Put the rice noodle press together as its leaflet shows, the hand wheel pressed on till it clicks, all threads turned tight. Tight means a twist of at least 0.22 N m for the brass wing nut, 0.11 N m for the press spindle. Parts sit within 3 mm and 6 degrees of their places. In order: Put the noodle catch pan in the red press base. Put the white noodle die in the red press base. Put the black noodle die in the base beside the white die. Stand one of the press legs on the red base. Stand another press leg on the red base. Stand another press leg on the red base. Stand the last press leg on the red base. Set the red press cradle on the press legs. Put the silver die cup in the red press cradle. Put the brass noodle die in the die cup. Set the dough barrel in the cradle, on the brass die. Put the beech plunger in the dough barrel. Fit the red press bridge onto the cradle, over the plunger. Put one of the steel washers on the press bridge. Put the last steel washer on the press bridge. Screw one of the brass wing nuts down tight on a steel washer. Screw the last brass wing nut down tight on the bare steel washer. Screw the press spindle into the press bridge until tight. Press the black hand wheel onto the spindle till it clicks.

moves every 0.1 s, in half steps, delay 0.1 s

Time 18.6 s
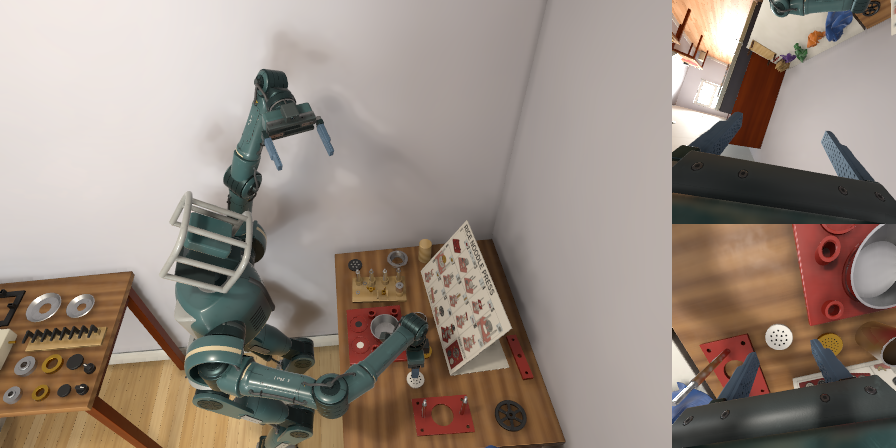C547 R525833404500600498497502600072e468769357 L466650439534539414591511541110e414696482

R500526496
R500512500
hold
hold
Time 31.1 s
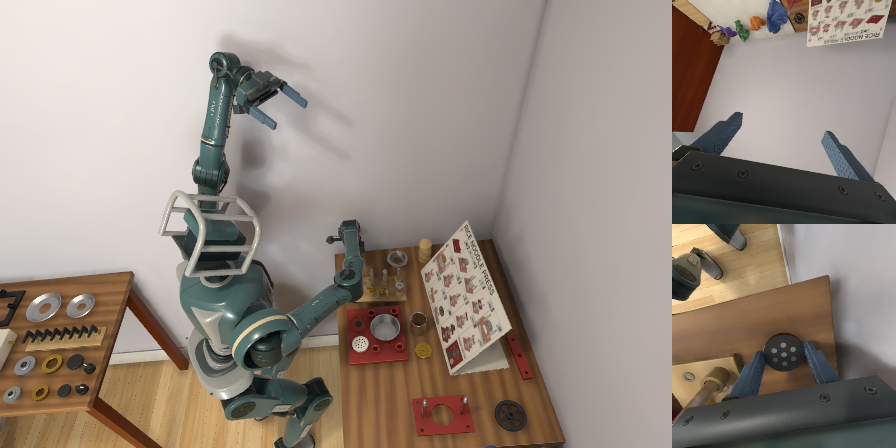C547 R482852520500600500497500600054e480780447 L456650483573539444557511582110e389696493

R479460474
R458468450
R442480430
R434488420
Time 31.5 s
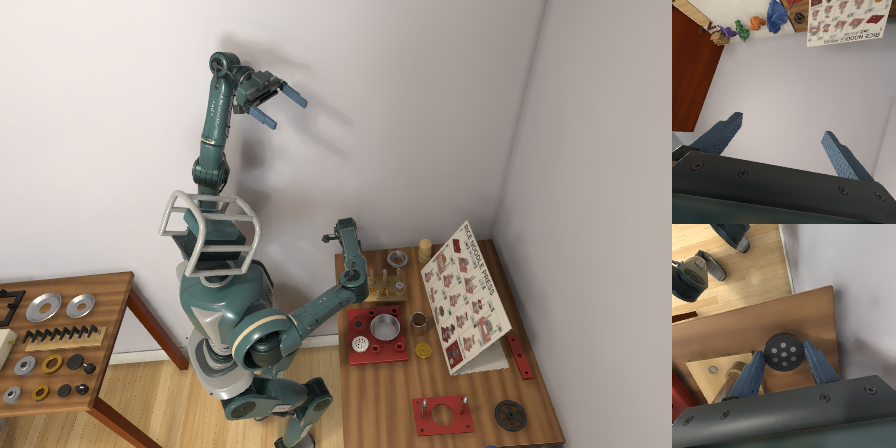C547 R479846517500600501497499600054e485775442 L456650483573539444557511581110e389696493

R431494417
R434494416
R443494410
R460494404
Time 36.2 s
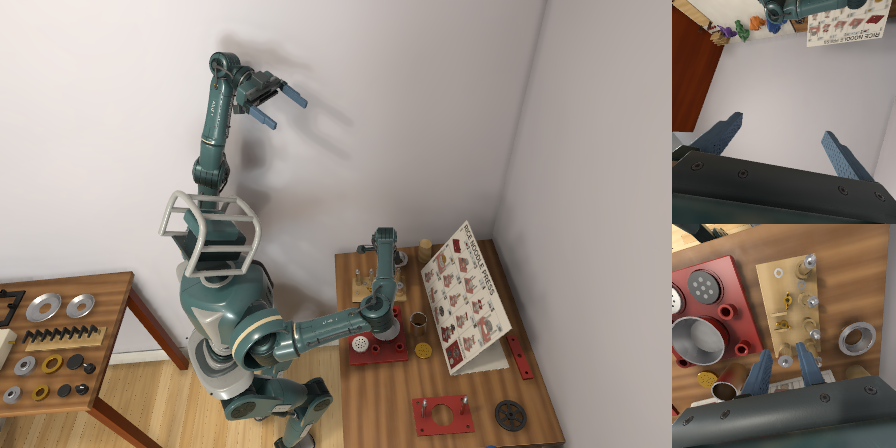C547 R513824486499600500497500600034e500761410 L456650483573539444557511582110e389696493

R553492561
R534506539
R516516515
R505514502
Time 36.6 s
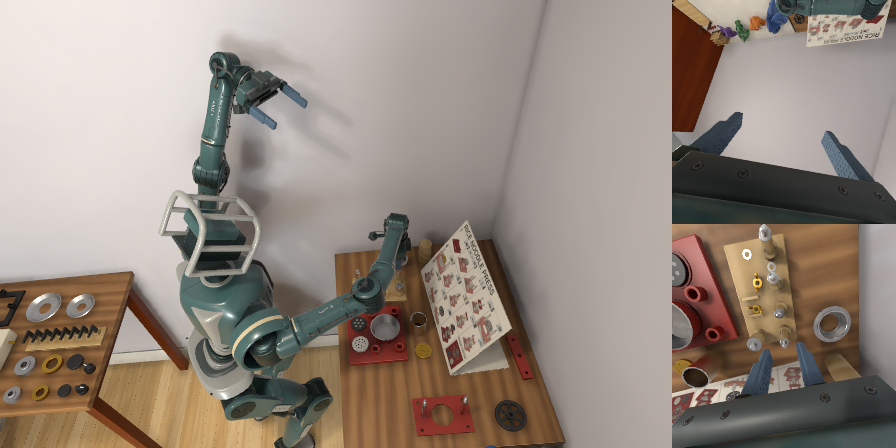C547 R522824496499600500497500600034e495763426 L456650483573539444557511582110e389696493

hold
hold
hold
R502518499
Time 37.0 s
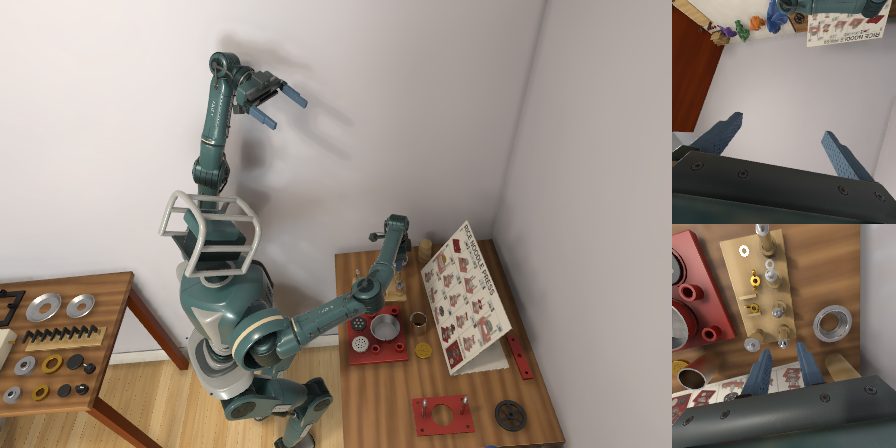C547 R522825496500600500497500600034e494764427 L456650483573539444557511582110e389696493

R501536497
R501556497
R500562500
R498554501
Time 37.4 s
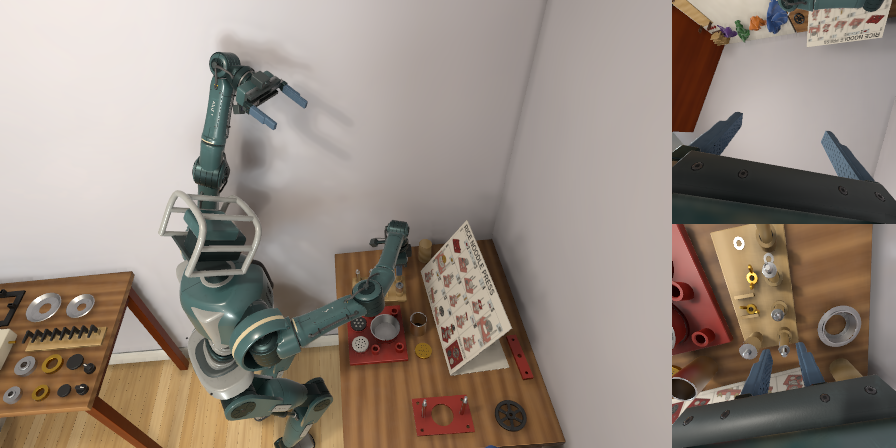C547 R522833496500600500497500600034e495768427 L456650483573539444557511582110e389696493

R500536500
R502520499
R500510500
hold
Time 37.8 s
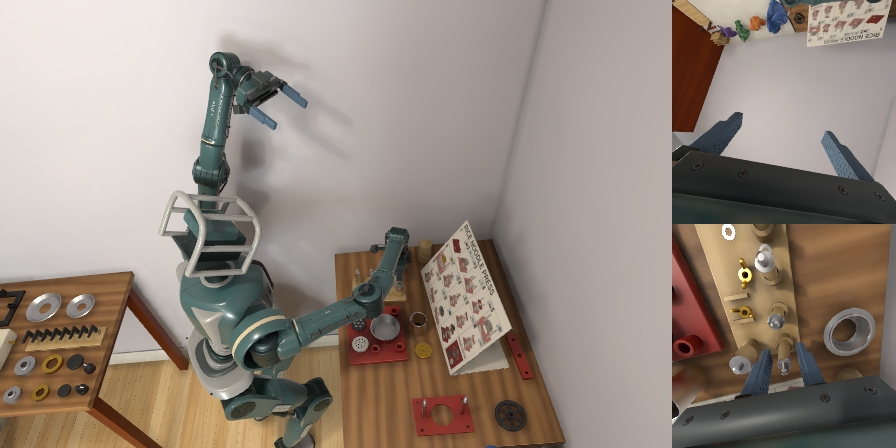C547 R522840496500600500497500600034e494772427 L456650483573539444557511582110e389696493

hold
R500500500500500500466
hold
hold
hold
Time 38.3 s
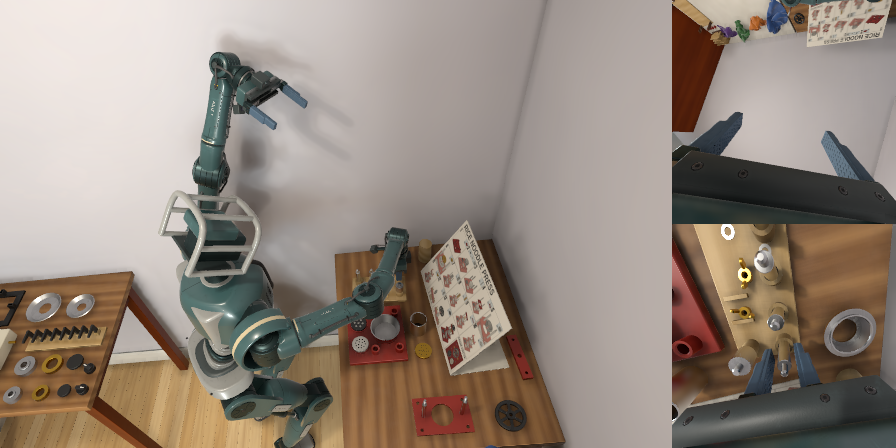C547 R522841496500600500497500600023e494772427 L456650483573539444557511582110e389696493

hold
hold
R500498500
R500484500
R500462500
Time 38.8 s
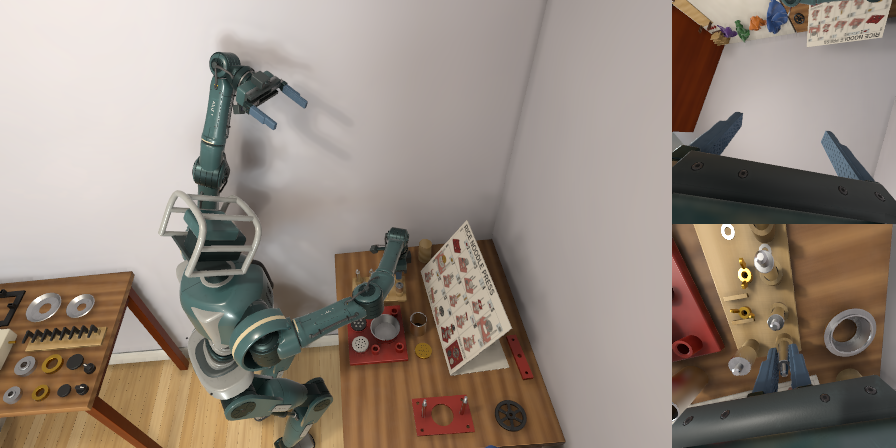C547 R522841496500600500497500600015e494772427 L456650483573539444557511582110e389696493

R499432496
R496410489
R488406468
R480414448
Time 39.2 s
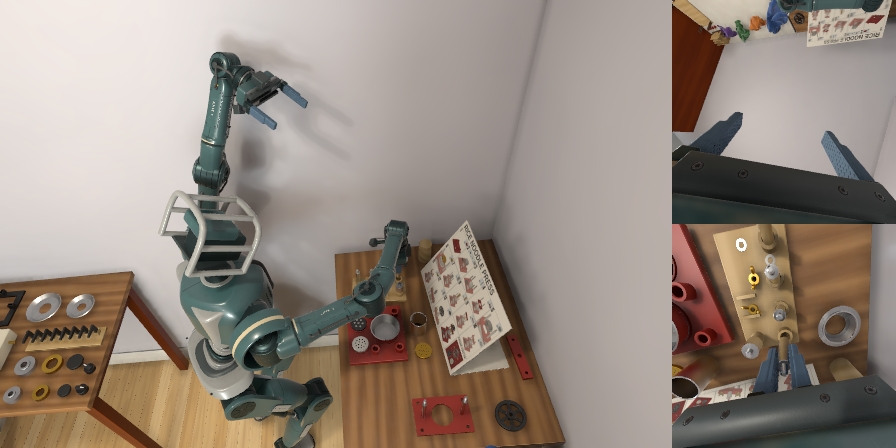C547 R522831496500600500497500600015e495766425 L456650483573539444557511581110e389696493

R476430430e519450420
R472444419
R468468409
R465486402
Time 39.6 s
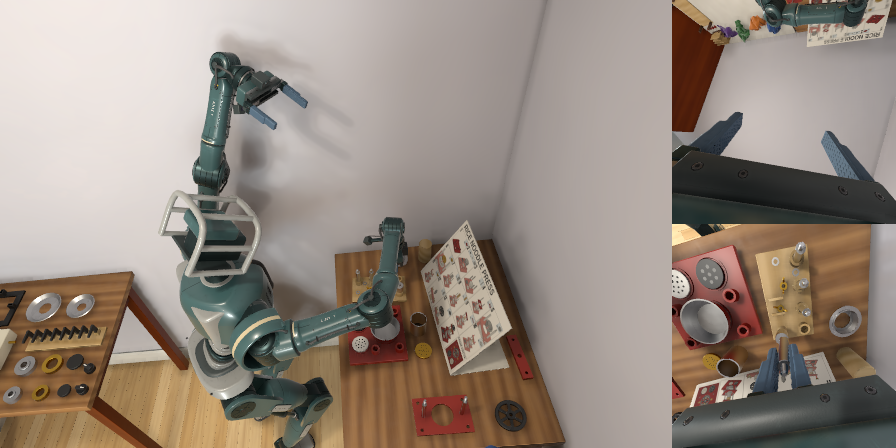C547 R517812482501600501497499600015e499756408 L456650483573539444557511581110e389696493

R465496400
R465500400
R465502400
R465502400
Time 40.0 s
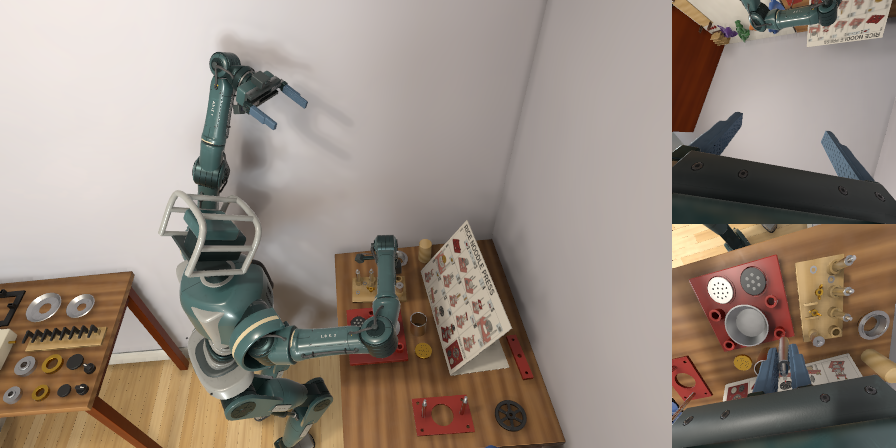C547 R509810461500600501497499600015e500755386 L456650483573539444557511581110e389696493

R465506402
R466516404
R469536411
R471556421e467526423
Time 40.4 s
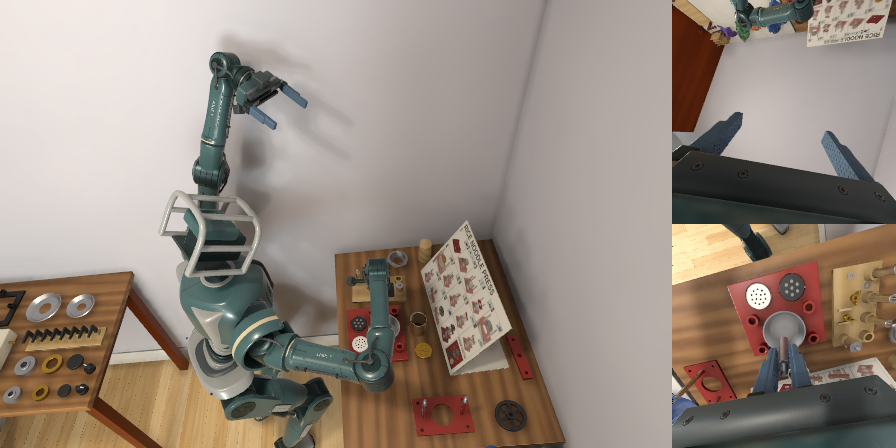C547 R502812441500600501497499600015e495757365 L456650483573539444557511581110e389696493

R477568438e471526440
R482566453e477524462
R490552474
R496534491
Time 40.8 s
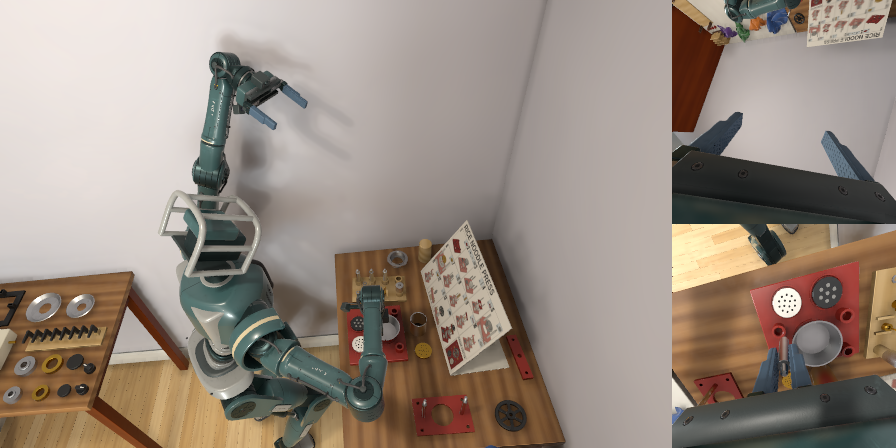C547 R497825427500600500497500600015e489763352 L456650483573539444557511582110e389696493

R499516498
hold
hold
hold
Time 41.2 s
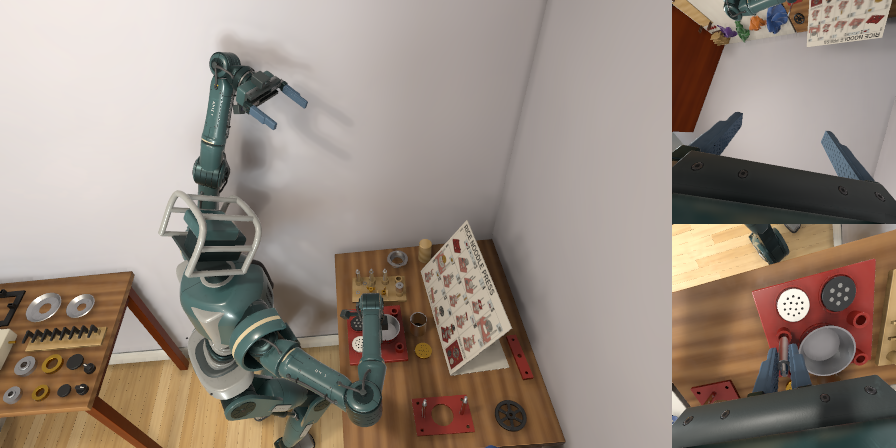C547 R496829426500600500497500600015e488765351 L456650483573539444557511582110e389696494

R502506499
R500514500
R500518500
R500518500
R500520500
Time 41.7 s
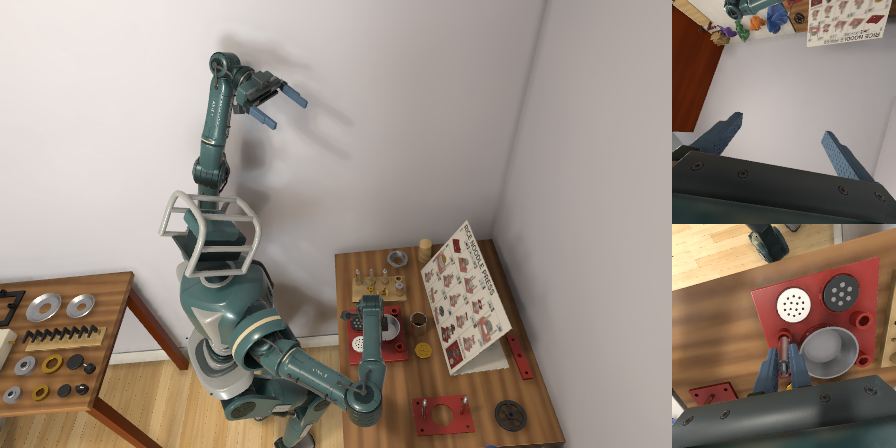C547 R496832425500600500497500600015e488765352 L456650483573539444557511582110e389696493

R500524500
R500524500
R500522500
R500512500
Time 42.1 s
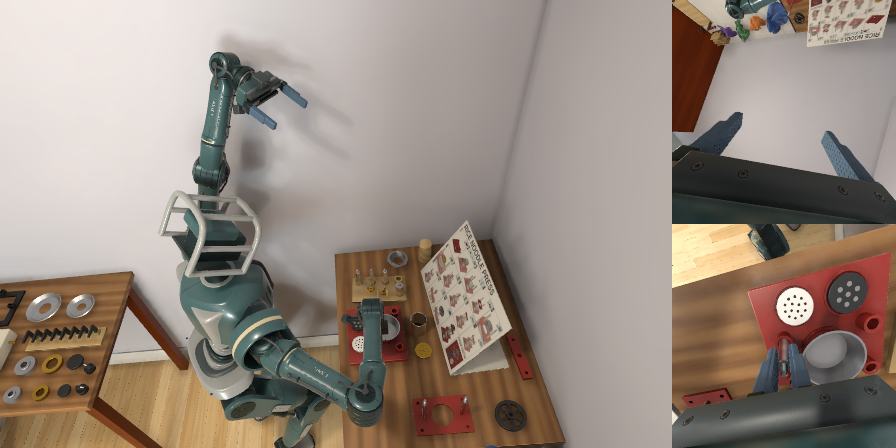C547 R496837425500600500497500600015e489767352 L456650483573539444557511582110e389696493

hold
hold
R500502500500500500511
hold
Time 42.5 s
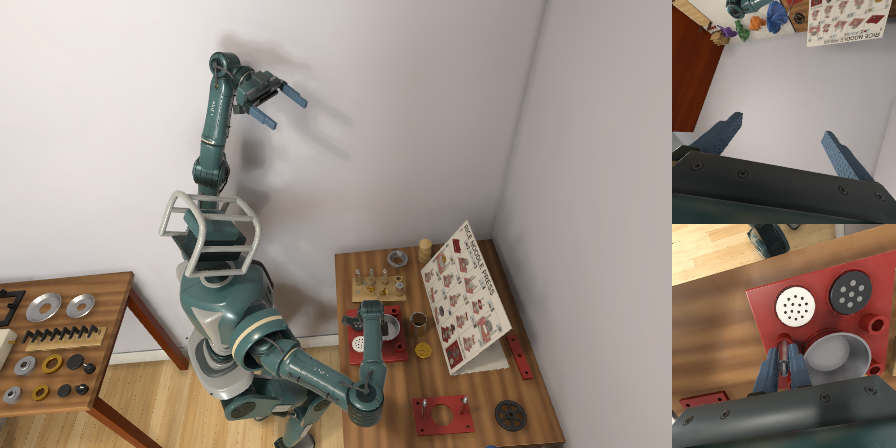C547 R496838425500600500497500600015e489767352 L456650483573539444557511582110e389696493

hold
hold
R498490501
R498472501
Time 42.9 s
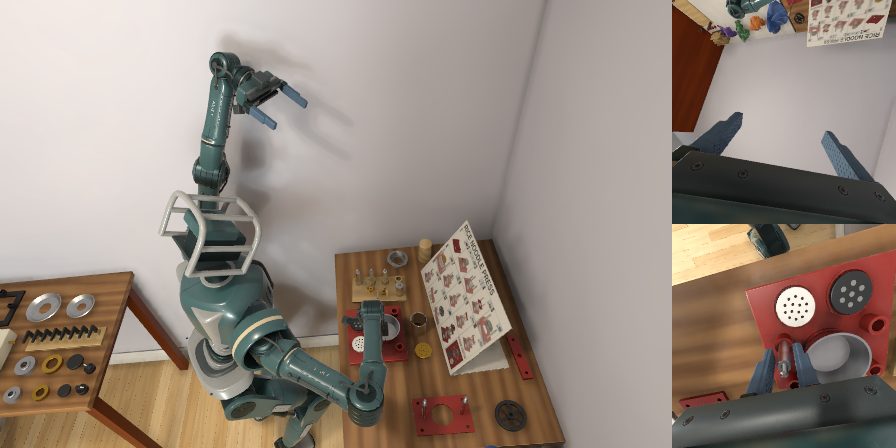C547 R496838425500600500497500600026e489767352 L456650483573539444557511582110e389696493

R499450503
R499428509
R494432530498500501508e515468529
R487460567
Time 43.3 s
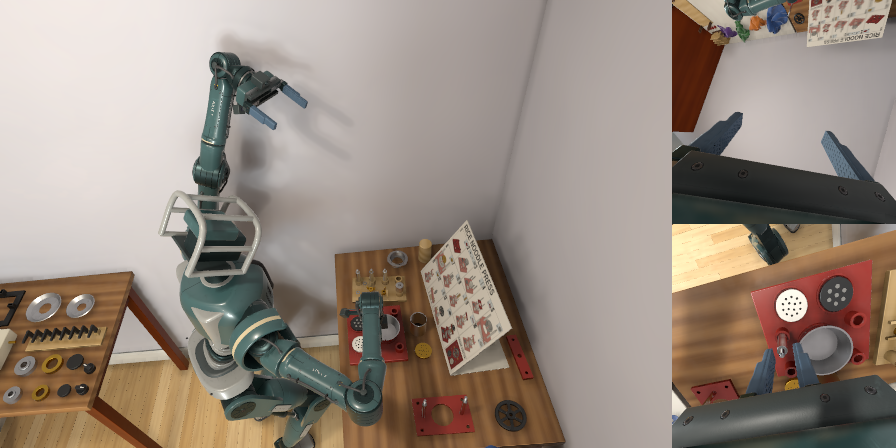C547 R496827427500600500497500600026e488765352 L456650483573539444557511581110e389696493

R479488593
R476498603500500500500
R481498603
R485496602
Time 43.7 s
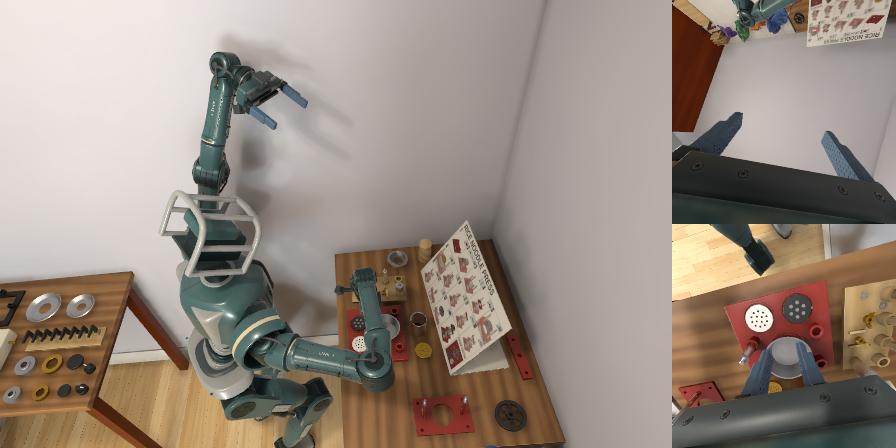C547 R492823446500600499497501600034e497760369 L456650483573539444557511582110e389696493

R495496602
R511496603
R526496599e502492591
R542496595
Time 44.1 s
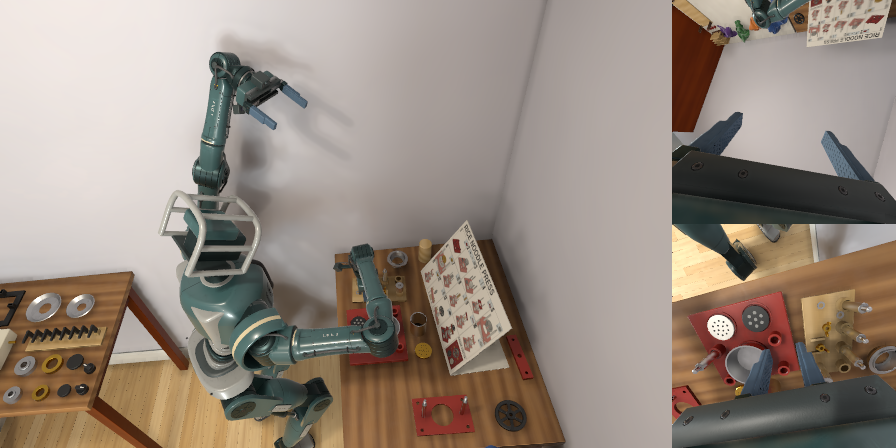C547 R492823468500600499497501600034e501759392 L456650483573539444557511582110e389696493

R551496592
R554498589
R554500582
R551502573
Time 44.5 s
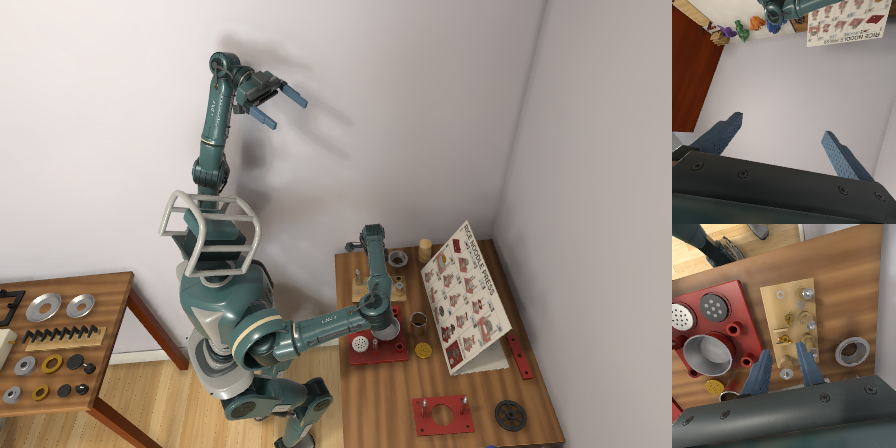C547 R503822487499600499497501600034e499760411 L456650483573539444557511582110e389695493

R539508552
R522514526
R509516507
hold
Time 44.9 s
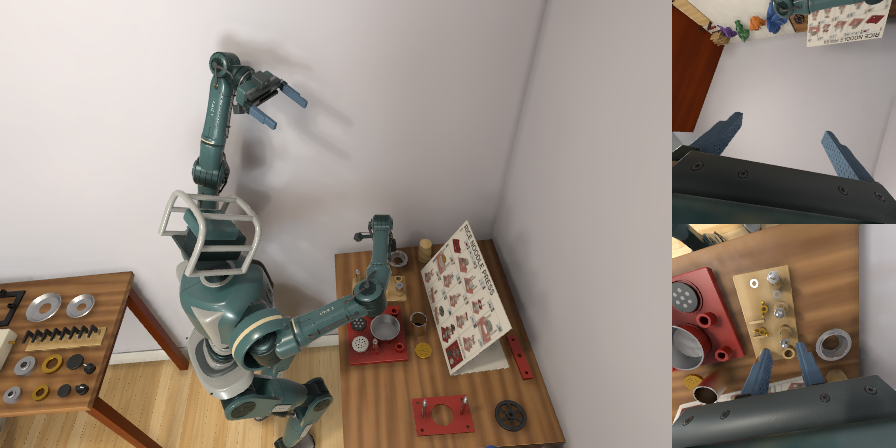C547 R509824496500600499497501600034e496762423 L456650483573539444557511582110e389695493

R503502501502500499500
hold
hold
hold
R499516498
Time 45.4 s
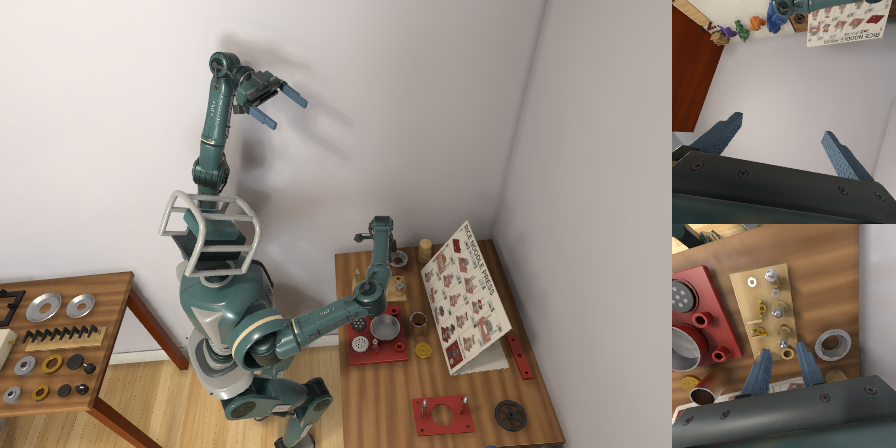C547 R509825497500600500497500600034e496763423 L456650483573539444557511582110e389695493

R502536499
R502556499
R500564500
R500554500
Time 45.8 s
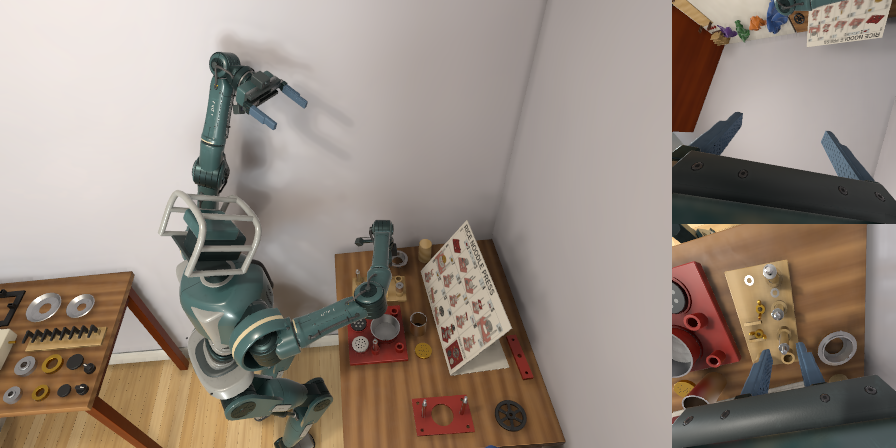C547 R510831497500600500497500600034e496766423 L456650483573539444557511582110e389695493

R500536500
R500518500
R500510500
hold
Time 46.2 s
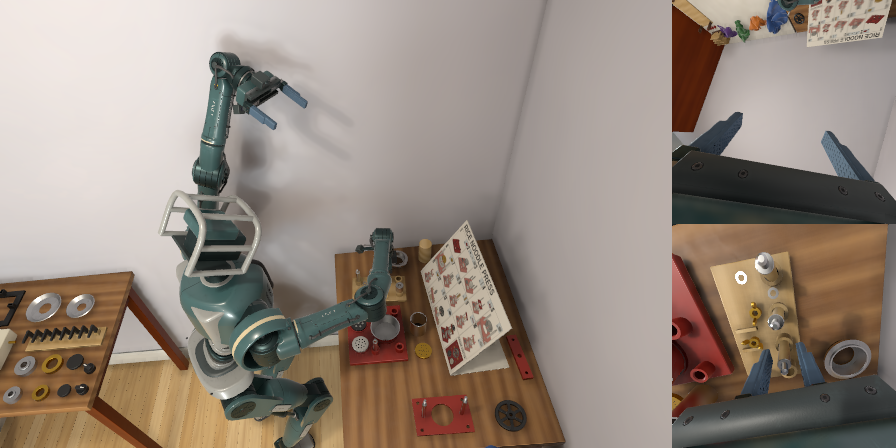C547 R509840496500600500497500600034e496771424 L456650483573539444557511582110e389695493

hold
R500500500500500500466
hold
hold
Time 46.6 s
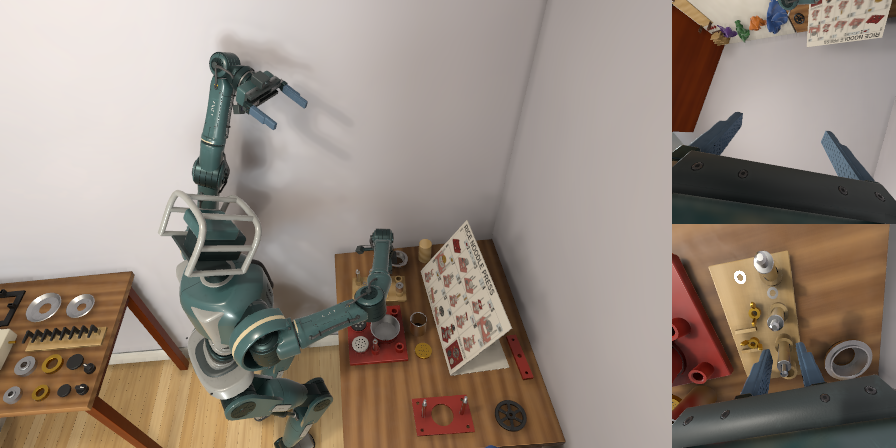C547 R510841497500600500497500600030e496771424 L456650483573539444557511582110e389695493

hold
hold
hold
R500496500
R500484500
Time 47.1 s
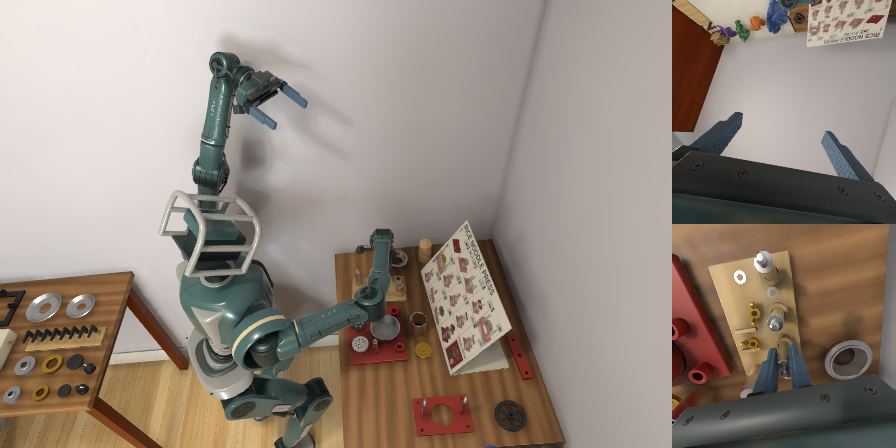C547 R510841496500600500497500600015e496771424 L456650483573539444557511582110e389695493

R500466500
R499440496
R494426485
R483444455
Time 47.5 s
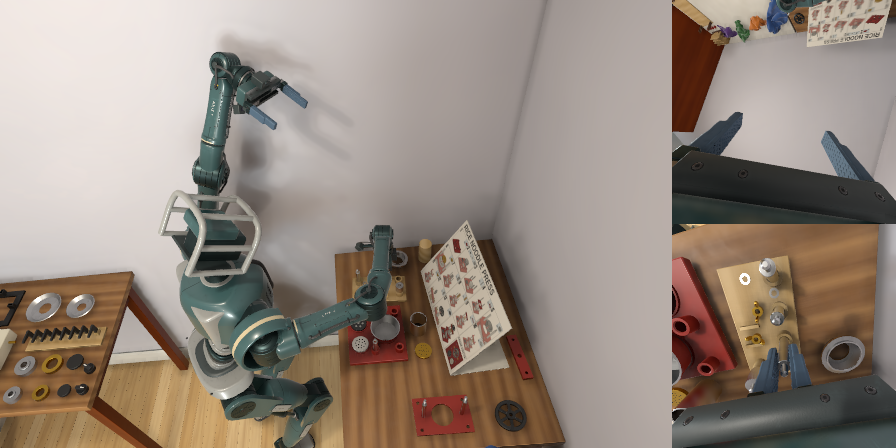C547 R509834496500600500497500600015e496767423 L456650483573539444557511582110e389695493

R470476426
R466494410e520480411
R465496406
R463498407
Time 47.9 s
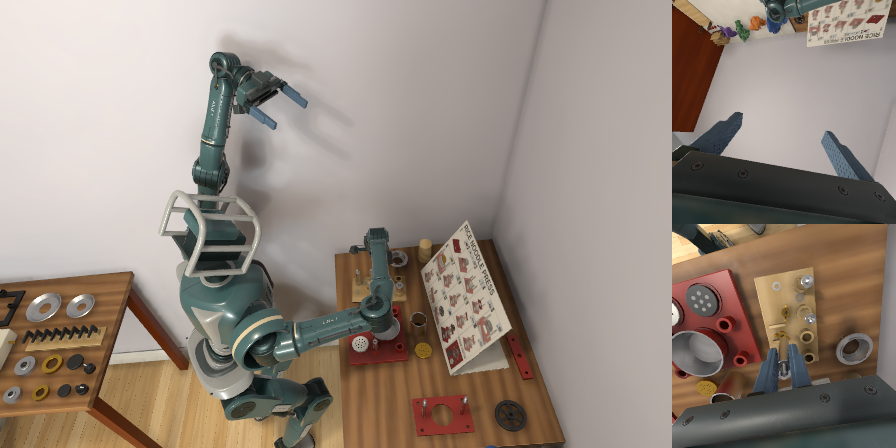C547 R504826483501600501497499600015e500762408 L456650483573539444557511581110e389695493

R464500409
R468504420
R474510437
R484516463
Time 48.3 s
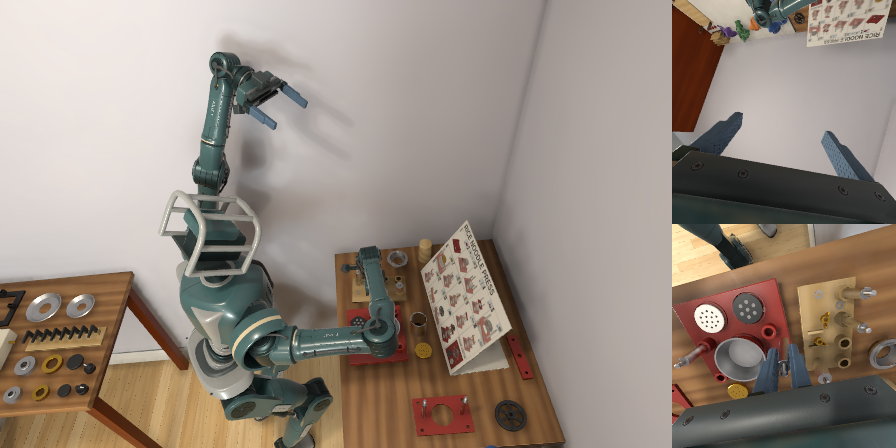C547 R497826466500600501497499600015e501760390 L456650483573539444557511581110e389696493

R494518485
R499512496
hold
R500500500
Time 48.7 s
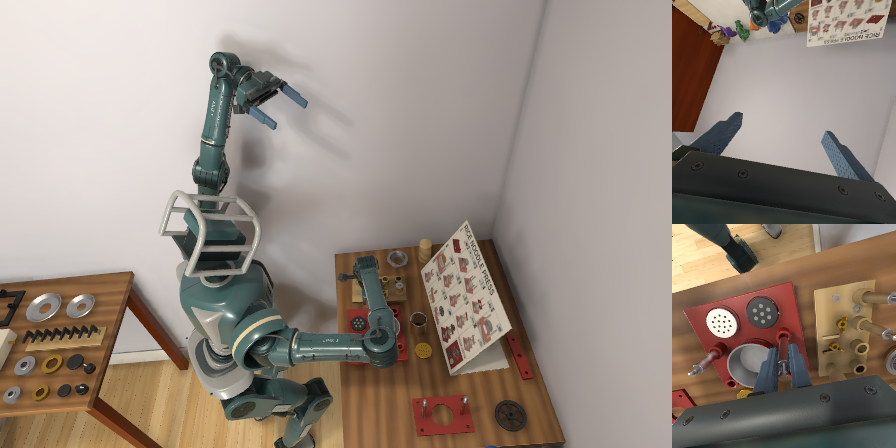C547 R495829460500600500497500600015e501762386 L456650483573539444557511582110e389696493

hold
R500502500
R500508500
R502514499
R502518499
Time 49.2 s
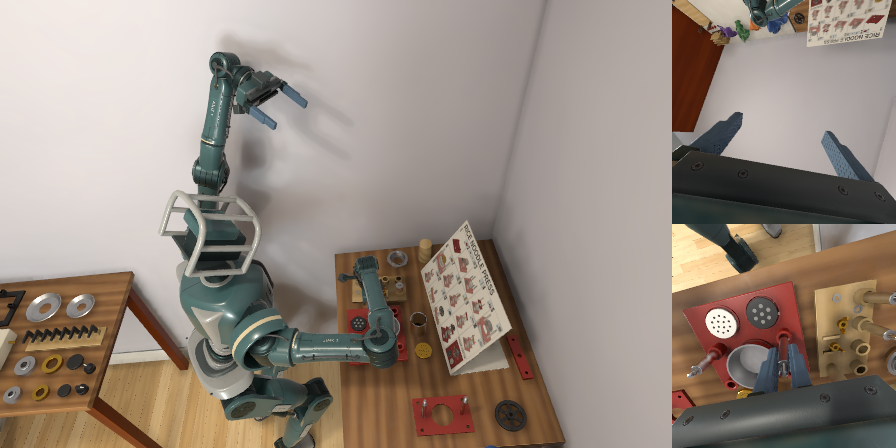C547 R495830460500600500497500600015e501762386 L456650483573539444557511582110e389695493

R500518500
R500520500
R500524500
R500526500
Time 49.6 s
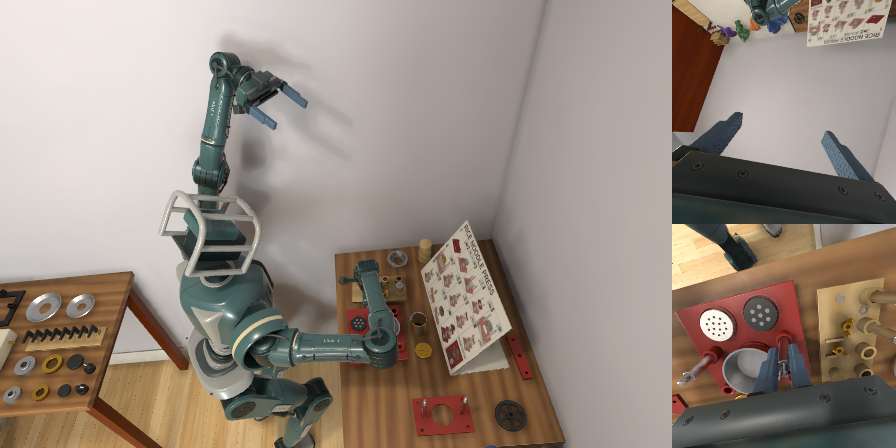C547 R495834459500600500497500600015e501764386 L456650483573539444557511582110e389695493

R501522502
R500512500
hold
R500500500
